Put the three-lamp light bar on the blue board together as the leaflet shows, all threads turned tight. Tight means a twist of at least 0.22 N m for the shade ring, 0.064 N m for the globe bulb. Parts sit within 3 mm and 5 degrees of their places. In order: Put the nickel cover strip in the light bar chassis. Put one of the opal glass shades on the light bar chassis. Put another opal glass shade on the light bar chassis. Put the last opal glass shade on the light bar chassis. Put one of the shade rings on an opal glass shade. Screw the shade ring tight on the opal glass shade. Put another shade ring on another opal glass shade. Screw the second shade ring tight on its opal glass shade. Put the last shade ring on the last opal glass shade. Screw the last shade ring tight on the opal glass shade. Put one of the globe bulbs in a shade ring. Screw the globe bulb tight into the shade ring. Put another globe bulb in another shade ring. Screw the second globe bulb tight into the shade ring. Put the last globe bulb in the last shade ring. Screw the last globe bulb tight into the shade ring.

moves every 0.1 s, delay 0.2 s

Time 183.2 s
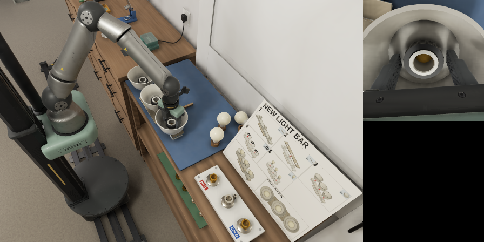C551 R490724424500600500580500439063e423614457

R500500500500447500500
R500500500500446500500
R500499500500446500500
R500500500500446500500
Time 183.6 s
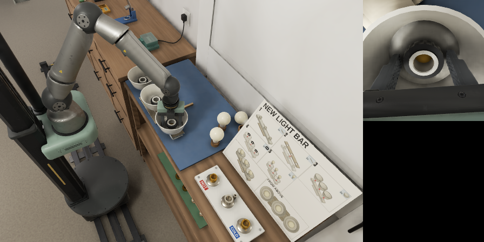C551 R490724424500600500600500510063e422611450

R500500500500446500500
R500500499500446500500
R500500500500446500500
R500500500500446500500
